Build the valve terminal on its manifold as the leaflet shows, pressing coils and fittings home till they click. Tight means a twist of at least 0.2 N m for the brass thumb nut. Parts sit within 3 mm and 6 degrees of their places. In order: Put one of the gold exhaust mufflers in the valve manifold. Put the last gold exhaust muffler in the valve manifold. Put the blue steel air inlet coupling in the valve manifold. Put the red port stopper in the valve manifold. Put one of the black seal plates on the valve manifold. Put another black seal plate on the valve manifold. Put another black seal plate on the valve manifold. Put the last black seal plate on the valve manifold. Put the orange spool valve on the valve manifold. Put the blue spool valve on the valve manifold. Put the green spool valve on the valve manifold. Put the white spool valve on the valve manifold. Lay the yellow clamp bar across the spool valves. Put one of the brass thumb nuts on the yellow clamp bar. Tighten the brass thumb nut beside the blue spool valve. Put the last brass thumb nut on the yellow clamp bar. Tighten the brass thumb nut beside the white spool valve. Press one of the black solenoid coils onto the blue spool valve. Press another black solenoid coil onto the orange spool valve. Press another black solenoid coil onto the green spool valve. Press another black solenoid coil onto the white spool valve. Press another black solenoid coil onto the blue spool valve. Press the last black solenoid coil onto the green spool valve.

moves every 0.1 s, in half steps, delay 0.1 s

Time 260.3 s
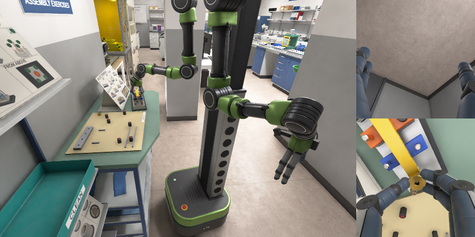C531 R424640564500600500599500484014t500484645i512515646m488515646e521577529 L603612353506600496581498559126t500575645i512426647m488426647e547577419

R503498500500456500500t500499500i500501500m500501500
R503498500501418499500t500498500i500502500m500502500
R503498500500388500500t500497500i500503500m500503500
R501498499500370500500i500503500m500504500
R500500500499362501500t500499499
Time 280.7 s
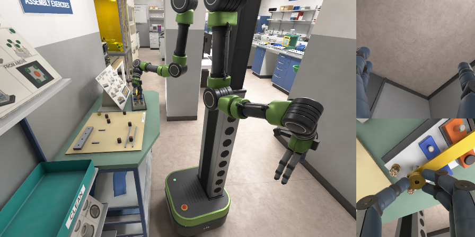C531 R425640563501600501543499590015t500483645i512516646m488515646e507577535 L603612353506600496581498559126t500575645i512426647m488426647e547577419

R501498504500640503500t500515494i500487496m500489496
R501498504500638503500t500517493i500486495m500488496
R503498503500632503500t500518492m500488495
R503498503500622503500
R500498503501588504500
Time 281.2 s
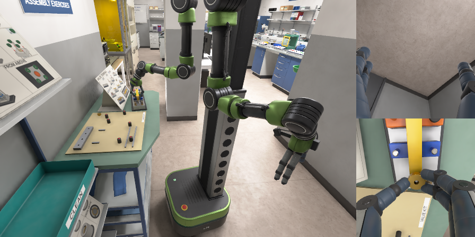C531 R424640564501600499599499514014t500483645i512516646m488514646e519577529 L603612353506600496581498559126t500575645i512426647m488426647e547577419

hold
R501498501501520501500
Rt500513495i500490496m500491497
hold
Rt500512495m500492497
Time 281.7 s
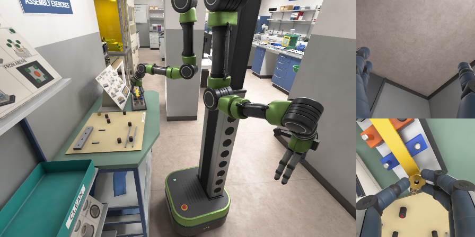C531 R424640564500600500599500483015t500484645i512516646m488515646e521577529 L603612353506600496581498559126t500575645i512426647m488426647e547577419

hold
R503498503500498500500t500507497i500494498m500495498
R503498503500494500500t500501500i500499500m500499500
R504498501500476500500t500499500i500501500m500501500
R503498500500440500500t500498500i500503500m500503500
R503500500500406500500t500498500i500503500m500504500
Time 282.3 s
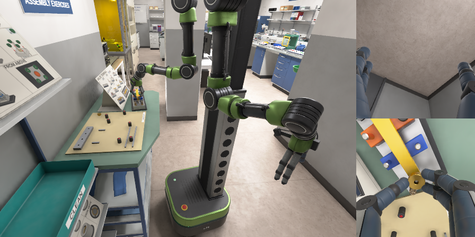C531 R425640564500600500600500491018t500481645i512517647m488516646e520577529 L603612353506600496581498559126t500575645i512426647m488426647e547577419

R500500500500380500500i500503500m500503500
R500500500499366501500t500500499
R500498500499360501500
R500498500499358501500
R500498500499356501500
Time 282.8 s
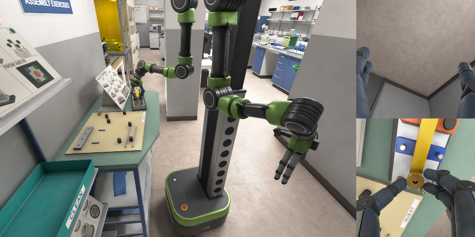C531 R425640563500600501570499571023t500479645i512520646m488519646e510577533 L603612353506600496581498559126t500575645i512426647m488426647e547577419

R500498500497368500500
R500498500496408499500
R501498501497452497500t500500501m500502500
Rt500499501i500501500
hold
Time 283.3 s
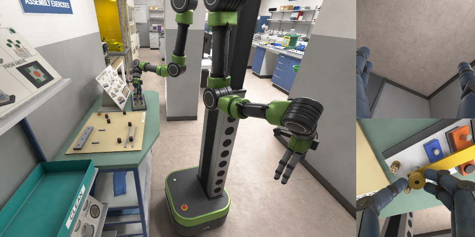C531 R425640563500600500507500600024t500479645i512520646m488520646e501577539 L603612353506600496581498559126t500575645i512426647m488426647e547577419

hold
Ri500499500
R500500500500502500500t500504500i500495500m500496500
R500500500500506500500
R500500500500508500500t500505500i500495500m500496500
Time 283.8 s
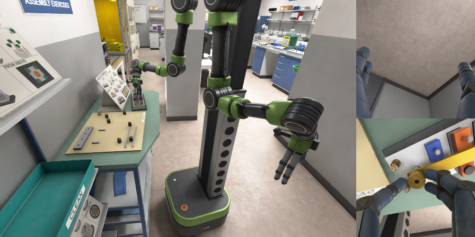C531 R425640563500600500506500600022t500480645i512519647m488519646e500577539 L603612353506600496581498559126t500575645i512426647m488426647e547577419

R501500501500516500500t500504500i500500499m500496500
R501500501501550501500t500500501i500499500m500498500
R501500501501592501500t500507497i500494498m500495498
R501500501500622500500t500514494i500489496m500491496
R501498501500636500500t500519491i500486495m500487495
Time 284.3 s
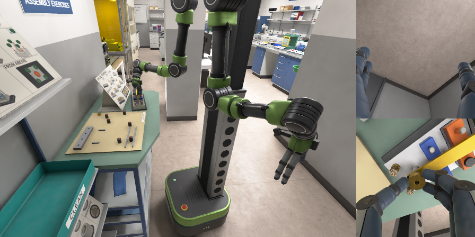C531 R425640563500600501540499592017t500482646i512517646m488516646e507577535 L603612353506600496581498559126t500575645i512426647m488426647e547577419

R501498501499640501500i500486495
R503498503500640503500
R503498503500634503500
R503496503500626503500
R501496501501596504500
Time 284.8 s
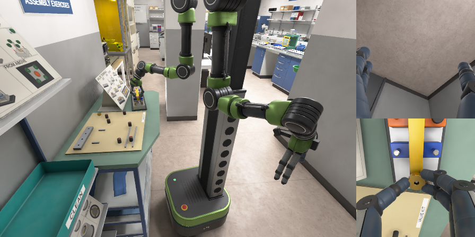C531 R424640564502600499599499517014t500483645i512515646m488515646e519577529 L603612353506600496581498559126t500575645i512426647m488426647e547577419

R501496501501556504500
hold
Ri500488496
Rt500513495i500491497m500493497
Rt500515494i500490497m500491497
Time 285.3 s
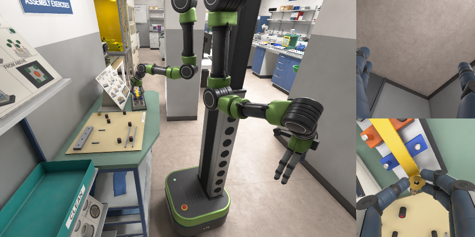C531 R424640564500600499599500484015t500483645i512515646m488515646e521577529 L603612353506600496581498559126t500575645i512426647m488426647e547577419

Rt500510496i500493498m500494498
R501498501500496500500t500502499i500498499m500498499
R503498500501484499500t500499500i500501500m500501500
R503498500501448499500t500498500i500502500m500502500
R503498500500412500500t500497500i500503500m500503500
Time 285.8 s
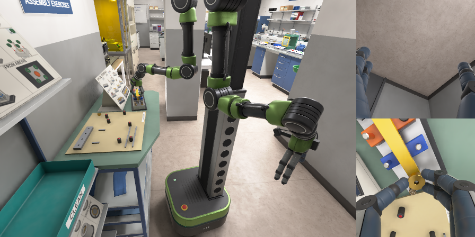C531 R425640564501600500600499494019t500481645i512517647m488516646e521577529 L603612353506600496581498559126t500575645i512426647m488426647e547577419

R503500500499384501500
R500500500499368501500
R499498499499360501500
R497498500499358501500t500501499
R499498501497358500500i500501500m500501500
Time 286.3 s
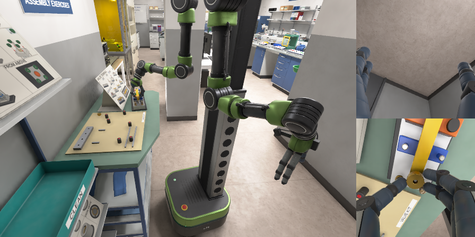C531 R425640563500600501565499576023t500479645i512520647m488519646e510577533 L603612353506600496581498559126t500575645i512426647m488426647e547577419

R501498501497362500500t500499500m500502500
R501498501497398500500t500499501i500501500
Ri500501500
R503498500500478497500
hold
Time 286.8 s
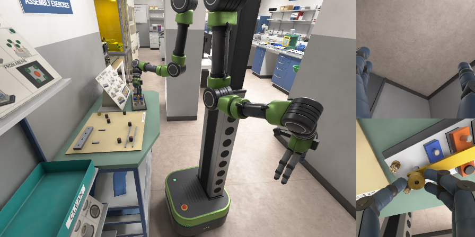C531 R425640563499600500506500600025t500478645i512521647m488521646e501577539 L603612353506600496581498559126t500575645i512426647m488426647e547577419

hold
hold
R501500501500504500500t500505500i500495500m500496501
R499500501500506500500
R501500501500508500500t500505500i500495500m500496500
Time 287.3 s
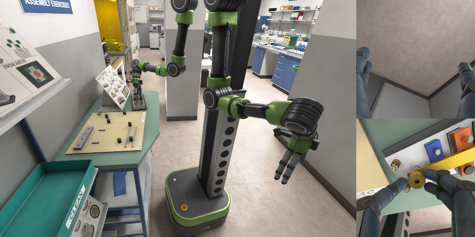C531 R425640563500600500507500600020t500481646i512518647m488518647e501577539 L603612353506600496581498559126t500575645i512426647m488426647e547577419

R501500501500516500500t500505500i500500499m500495500
R501500501500552500500t500505498i500496498m500496498
R499500501500592500500t500510495i500492497m500493497
R500500503500622500500t500514493i500488496m500490496
R500500503500634503500
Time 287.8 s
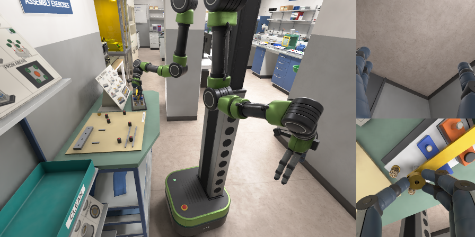C531 R425640563501600500548499588015t500483645i512516646m488515646e506577535 L603612353506600496581498559126t500575645i512426647m488426647e547577419

R500498503500640503500t500515494i500489496m500490496
R500498503500640503500t500517493i500488496m500489496
R503498503500634503500i500487495m500488495
R503498503500626503500
R500498503501596504500
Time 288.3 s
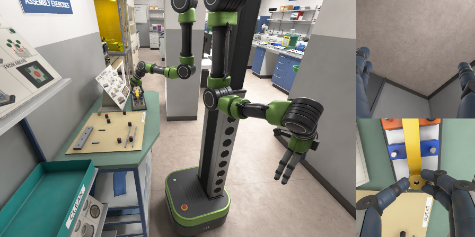C531 R424640564501600499600499508014t500483645i512515646m488514646e519577529 L603612353506600496581498559126t500575645i512426647m488426647e547577419

R501496501503556503500
Ri500488496m500489496
Rt500512496i500492498m500493498
R501498501t500513495i500492497
Ri500491497m500492497
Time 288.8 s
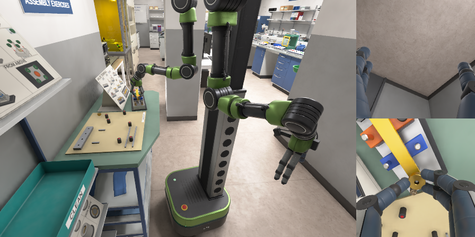C531 R424640564500600500599500484015t500484645i512516646m488515646e521577529 L603612353506600496581498559126t500575645i512426647m488426647e547577419

Rt500508497i500494498m500495498
R501498501500496500500t500502500i500499500m500499500
R503498503500484500500t500499500i500501500m500501500
R503498500500448500500t500498500i500502500m500502500
R503500500500412500500t500497500i500503500m500503500
R501500499499384501500
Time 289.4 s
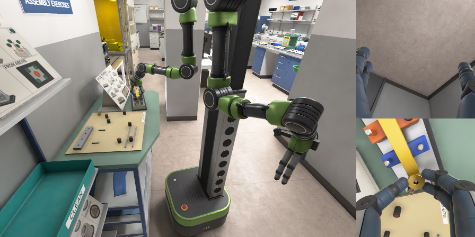C531 R425640564501600501600499508021t500480645i512518646m488517646e520577529 L603612353506600496581498559126t500575645i512426647m488426647e547577419

R500500500499368501500t500499499m500502500
R500498500499360501500
R499498501499358501500
R499498501497356500500i500501500m500502500
R500498500497362500500
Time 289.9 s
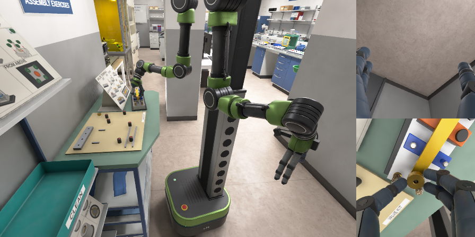C531 R425640563500600501548499588024t500479645i512520647m488519646e507577535 L603612353506600496581498559126t500575645i512426647m488426647e547577419

R500498500497398500500t500499501
R501498499499444499500
R503498500
hold
hold
